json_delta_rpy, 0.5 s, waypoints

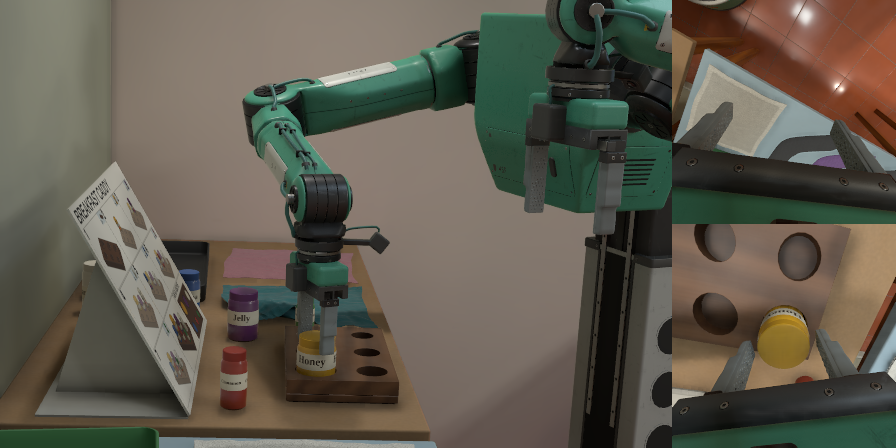R 524 51 84, -1 0 -100, 0 100 0, 69. L 448 515 356, 0 0 -100, 0 100 0, 110. Base. Camera 1140 1409 547, -42 -89 -19, -91 42 4

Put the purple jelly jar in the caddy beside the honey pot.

{"right": {"position": {"x": 2.4, "y": -54.5, "z": 61.4}, "grip": 0.66}, "left": {"position": {"x": -0.2, "y": 0.1, "z": -0.1}, "rotation": {"roll": 0.1, "pitch": -0.1, "yaw": 0.0}}, "base": {"forward": -0.1, "left": 0.0, "turn_left": 0.0}}
